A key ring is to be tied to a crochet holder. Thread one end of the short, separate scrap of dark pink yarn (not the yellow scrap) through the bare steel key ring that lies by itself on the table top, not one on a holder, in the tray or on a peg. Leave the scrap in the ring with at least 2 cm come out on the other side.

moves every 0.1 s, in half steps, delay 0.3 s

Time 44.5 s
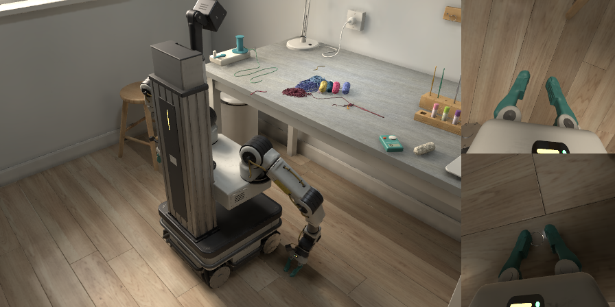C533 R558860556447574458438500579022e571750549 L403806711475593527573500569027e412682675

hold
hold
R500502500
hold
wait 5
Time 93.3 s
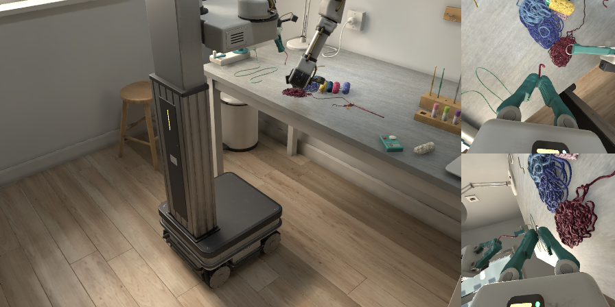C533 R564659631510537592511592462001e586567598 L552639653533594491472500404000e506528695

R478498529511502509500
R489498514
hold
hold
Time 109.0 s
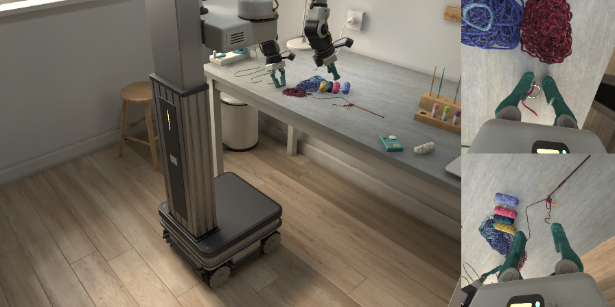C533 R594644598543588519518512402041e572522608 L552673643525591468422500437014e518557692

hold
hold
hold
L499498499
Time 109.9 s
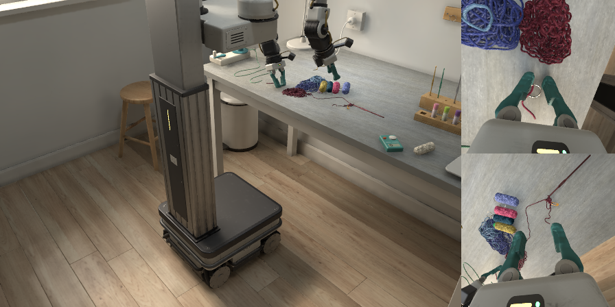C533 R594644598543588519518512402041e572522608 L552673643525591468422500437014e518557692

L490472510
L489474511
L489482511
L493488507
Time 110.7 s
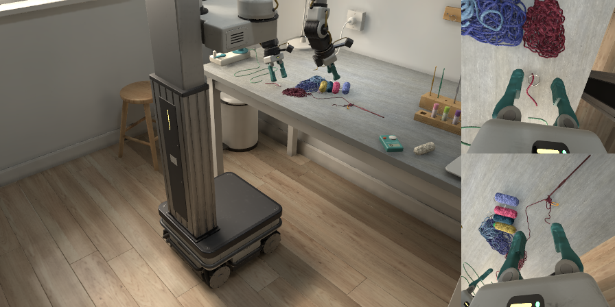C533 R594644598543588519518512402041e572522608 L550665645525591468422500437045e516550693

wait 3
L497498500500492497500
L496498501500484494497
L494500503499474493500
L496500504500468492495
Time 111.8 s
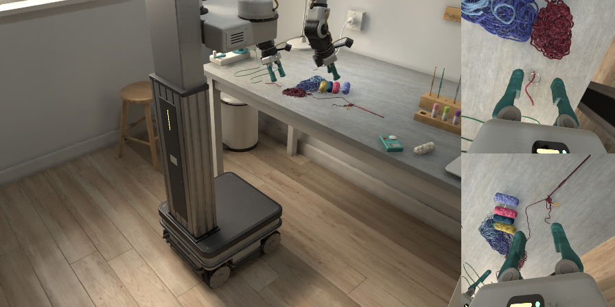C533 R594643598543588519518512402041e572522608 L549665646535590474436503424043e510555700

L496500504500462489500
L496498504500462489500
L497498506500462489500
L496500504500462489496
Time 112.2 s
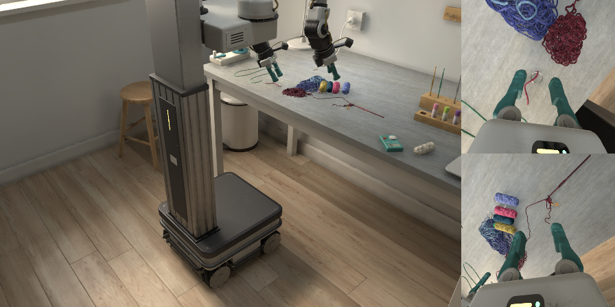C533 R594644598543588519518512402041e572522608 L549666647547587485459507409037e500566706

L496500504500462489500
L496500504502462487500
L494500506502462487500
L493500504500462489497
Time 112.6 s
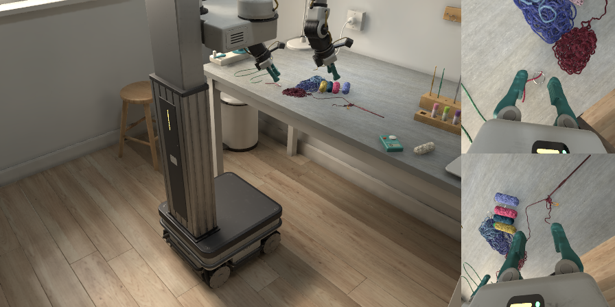C533 R594643598543588519518512402041e572522608 L548666648556583499485509402033e493576707

L494500506500462489500
L494500506502464490500
L496500504501478493500e510514487
L497500500500492497500e531486495
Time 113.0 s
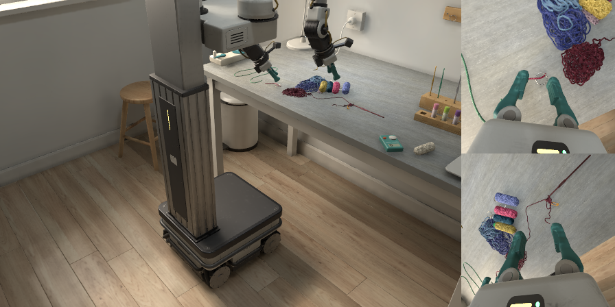C533 R594643598543588519518512402041e572522608 L548666649560578515512509401030e488586705

L500500500500496500500e540476498
L499500501500484497497e521500490
L496498504501474493500
L494498500500478494500e520508486
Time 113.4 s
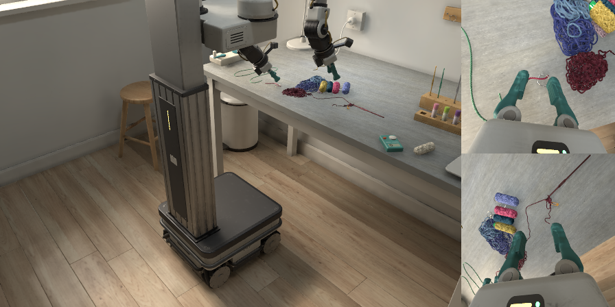C533 R594643598543588519518512402041e572522608 L547666650561576523526508404030e489590702

Le548478489
L500500500e565456489
L500500500501498499500e557462486
L497500503500484494500e531492483
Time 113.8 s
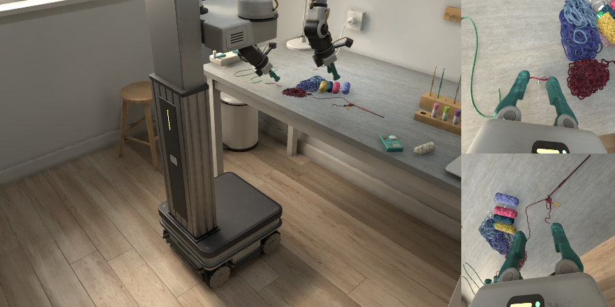C533 R594643598543588519518512402041e572522608 L547666651560574531539507408027e492591700

L493500504500472492495
L493506504501472493500
L493514504501480496497
L497516503e506512489
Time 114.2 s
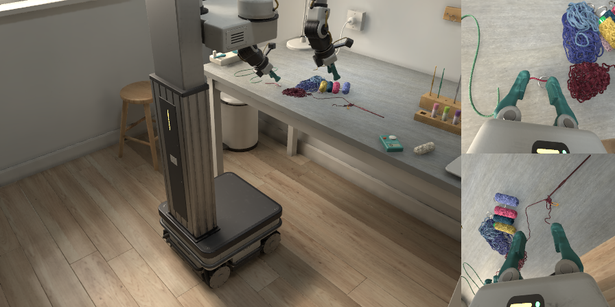C533 R594644598543588519518512402041e572522608 L547666651559572535545506411023e503585697

L499514501e511500492
Le509496494
L499502499
hold
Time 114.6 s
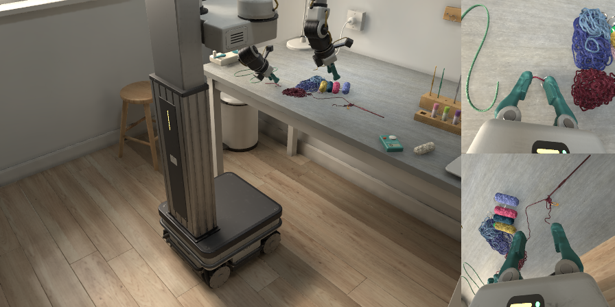C533 R594644598543588519518512402041e572522608 L546669652557571542556505417019e502590695

hold
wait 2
L497502500e509496497
L499506499e513496493
L499508499e510498493
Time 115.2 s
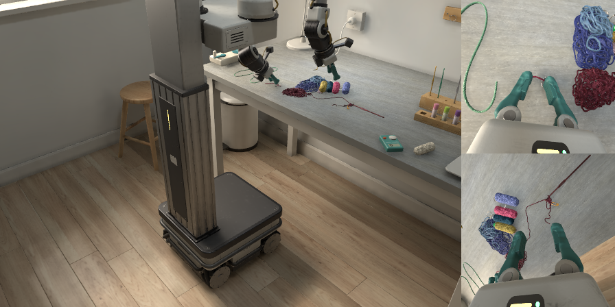C533 R594644598543588519518512402041e572522608 L546670652557571542556505417019e504590694

L499506499
L497504500
L497504500499500499500
L499504499
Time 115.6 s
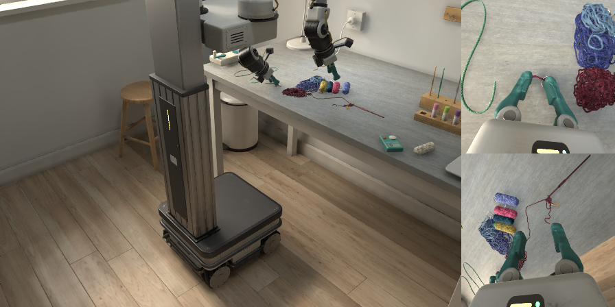C533 R594643598543588519518512402041e572522608 L546671652557571542556505417019e505589693

L499504499
L499498499
hold
hold
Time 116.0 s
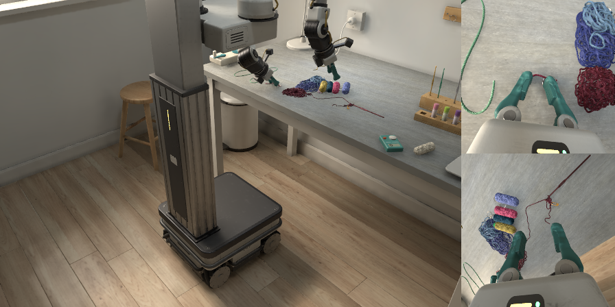C533 R594643598543588519518512402041e572522608 L546672651557571542556504417019e505589693

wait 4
L499500501
hold
hold
L499500499
hold
hold
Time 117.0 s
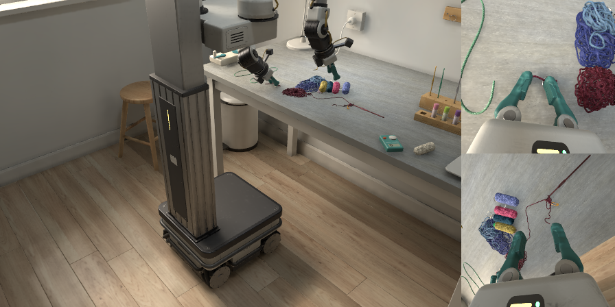C533 R594644598543588519518512402041e572522608 L546672651557571542556504417019e505589693

hold
hold
L497500500
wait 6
L499500501500500500495
hold
hold
hold
hold
L499500499
hold
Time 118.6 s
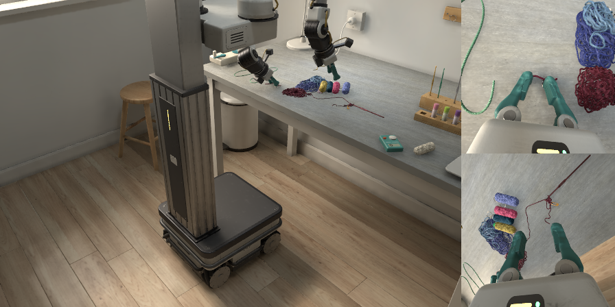C533 R594644598543588519518512402041e572522608 L546672651557571542556504417015e505590693

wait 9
L497494500
L497488500500500500503
L497482500500506503500
L494480500499512507508
L492484500496522513500
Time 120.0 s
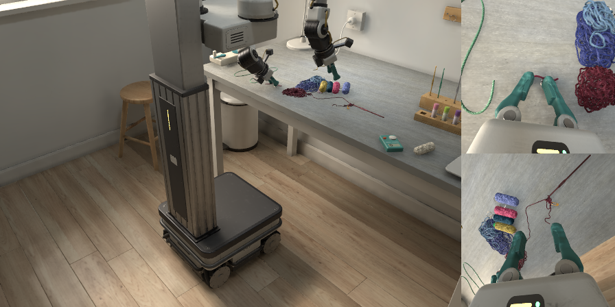C533 R594644598543588519518512402041e572522608 L546672651557571542556504417014e505590693

L490488501493530515513
L490490501491534517500
L487492501491534517505
L487492501493534518500
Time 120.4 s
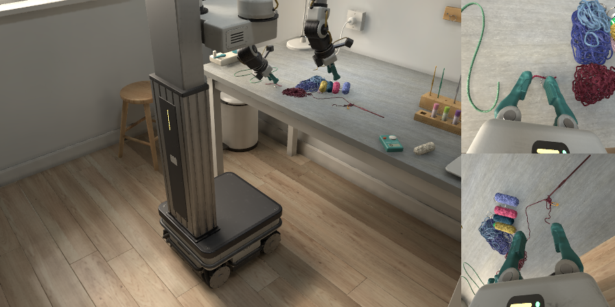C533 R594644598543588519518512402041e572522608 L545669651557574536548506413022e505585696

L487490501493534518505
L489490503491534520500
L489490503490534518500
L489492503493528515500
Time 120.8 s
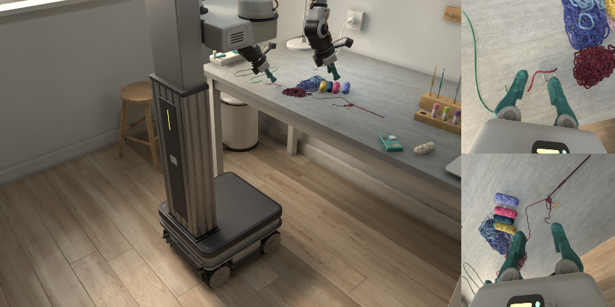C533 R594644598543588519518512402041e572522608 L543667652554582519525505403033e505574701

L490492501494520511500
L496494499497512506500
L497498500499504501503
hold
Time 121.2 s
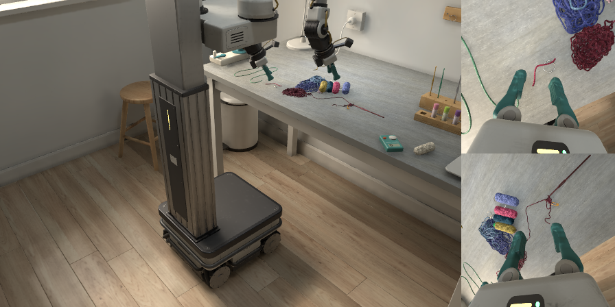C533 R594644598543588519518512402041e572522608 L541666652546589503503502400038e505562703

hold
L500498500
hold
hold
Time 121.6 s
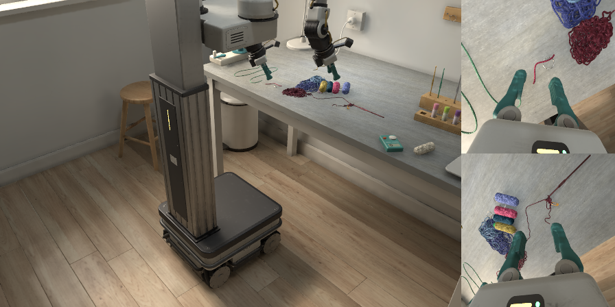C533 R594644598543588519518512402041e572522608 L540665652544590499498500400038e505560703

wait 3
L510504504500498503482
L521510513501496507460
L530520516501496510500
L530524516500496511500
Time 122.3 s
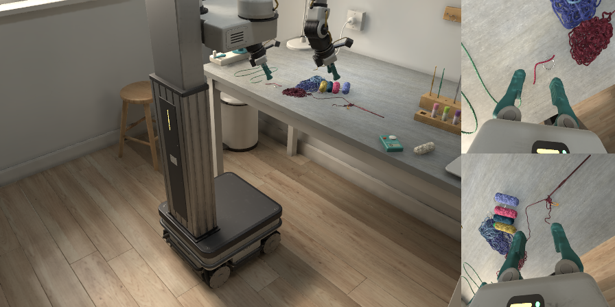C533 R594643598543588519518512402041e572522608 L541665652544590499498500400041e505560703

L521524510e520506483
L507520504e513512487
L497512500
hold
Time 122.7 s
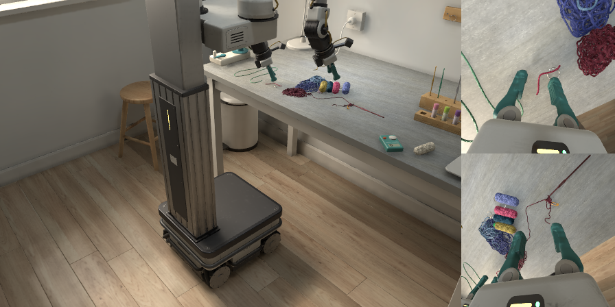C533 R594644598543588519518512402041e572522608 L546669655538592500500500400024e509560700

hold
hold
L500504500
L500508500
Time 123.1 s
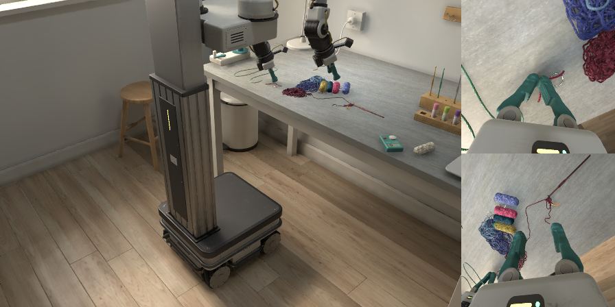C533 R594643598543588519518512402041e572522608 L547672656537593500501500400000e511561699

L499508499
L496506499500498500500
L492504494500496500500
L486502489500492500500
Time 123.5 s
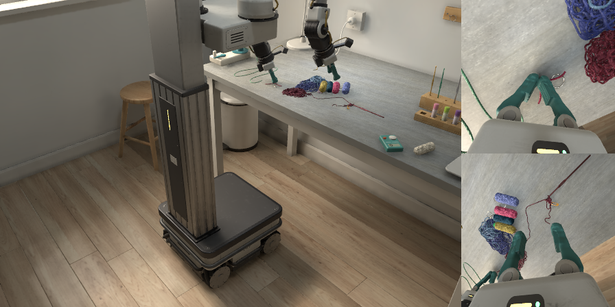C533 R594644598543588519518512402041e572522608 L547673656537593500501500400000e511562699

L475502480500490500500
L469502474500486500500
L466502471500484500500
L466502471500484500500
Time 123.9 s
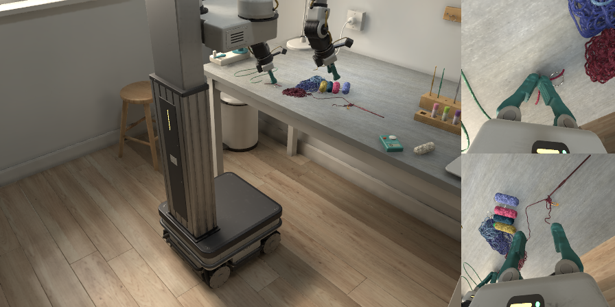C533 R594644598543588519518512402041e572522608 L546674654537593502505500400000e510563699

L465502470500484500500
L465502470500484500500
L466502471500484500500
L469502474500486500500
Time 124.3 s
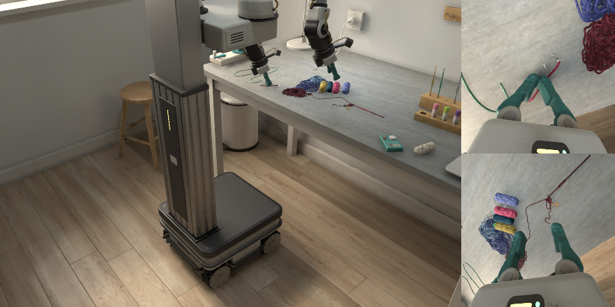C533 R594644598543588519518512402041e572522608 L539674649537593506515500401000e509568699

L475502480500488500500
L482502484501492501500
hold
hold
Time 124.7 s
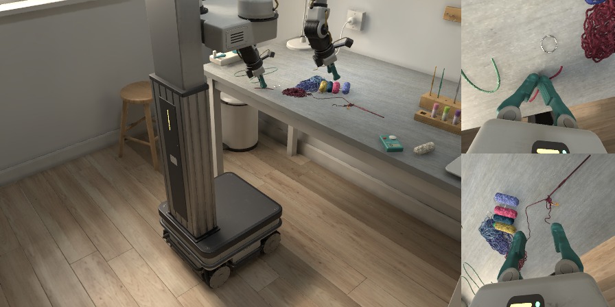C533 R594644598543588519518512402041e572522608 L534673644537593510525500403000e508574699

hold
hold
L496502499500490500500
L493502499500482500500
L493502499499474501500
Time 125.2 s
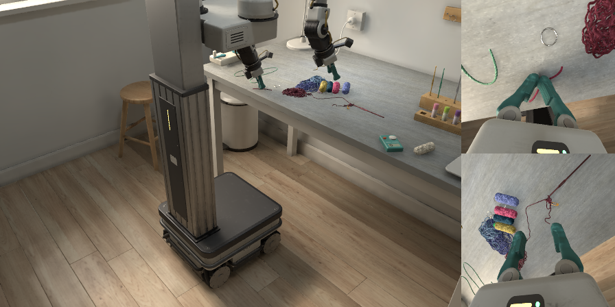C533 R594644598543588519518512402041e572522608 L532674643536593511527501404000e508576698

L493502499500468500500
L493502499500466500500
L490502496500466500500e494526491
L489502494500466500500
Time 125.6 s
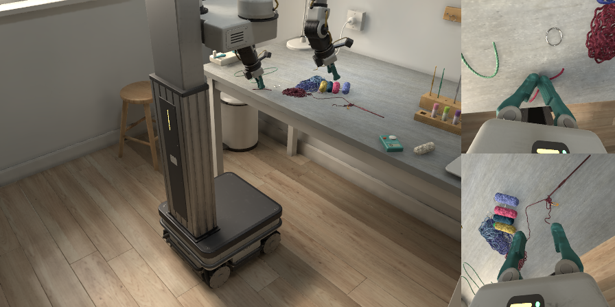C533 R594644598543588519518512402041e572522608 L532673643534593515540500408000e507578698

L487502496500466500500
L486502494500466500500
L486502494500466500500
L487502493501472501500e499520487
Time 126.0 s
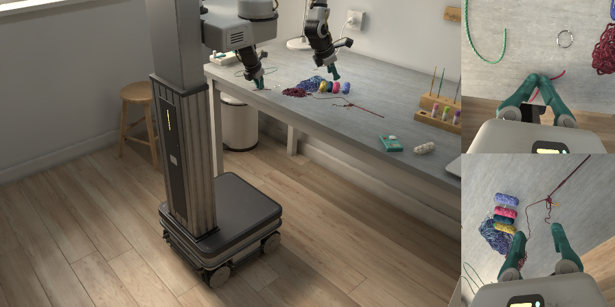C533 R594644598543588519518512402041e572522608 L530674642530593523561500420000e505583697

L489502494501480501500e507510487
L493502496500488500500e507504493
hold
hold
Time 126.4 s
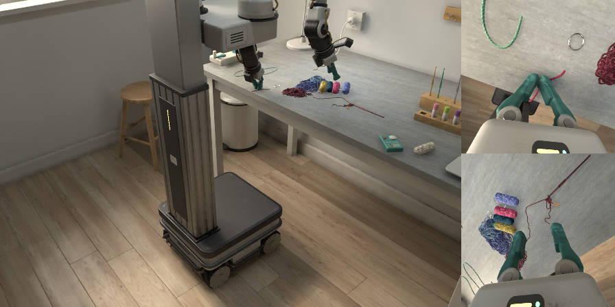C533 R594643598543588519518512402041e572522608 L528673641524593529576500435000e503588695

hold
hold
L492502494
L485502490
L482502487e507504490
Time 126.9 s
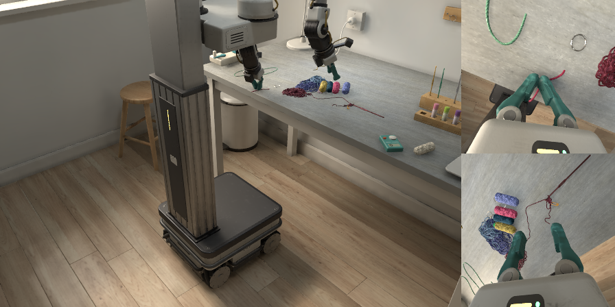C533 R594643598543588519518512402041e572522608 L528674641524593529578500438000e504589694

L483500488e513498490
L489494491e511494494
L493486496500502500518
L494484494501508499500
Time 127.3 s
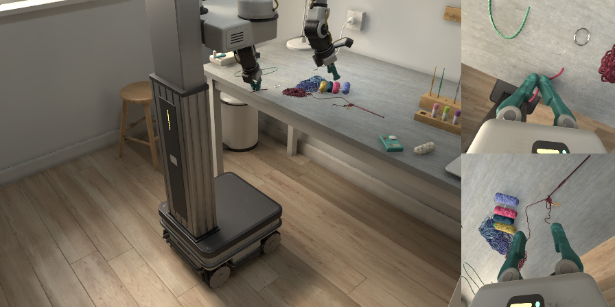C533 R594643598543588519518512402041e572522608 L526673639524593529578500438000e504589693

L490486490503516497522
L486492483506526494500
L483494480507532493504
L483496477507534493500
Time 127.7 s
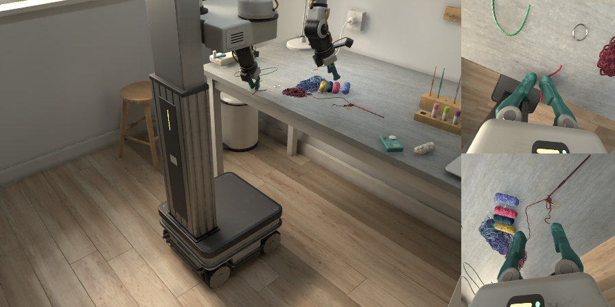C533 R594643598543588519518512402041e572522608 L524671638525592529576500435016e506588693

L483496480507532493500
L487498484504524493500
L490498490501516496500
L494498494501510499500
